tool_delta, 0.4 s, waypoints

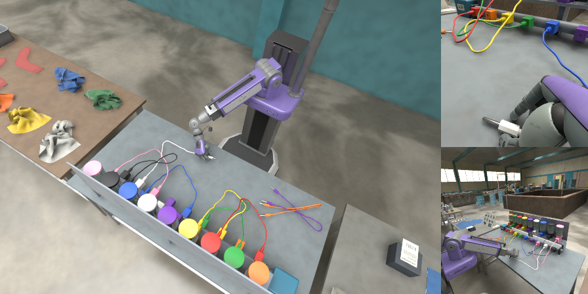R 9 1294 802, 55 83 -7, -23 7 -97, 9, tips 15 28 122, 15 67 123, 6 36 87, -8 32 79, -18 32 70. Base. Camera 1309, 5 83 56, 100 -6 0

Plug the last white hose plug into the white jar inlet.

R499500501500501501493t500505500i501494499m500500501r500500500l500500500 B500500500
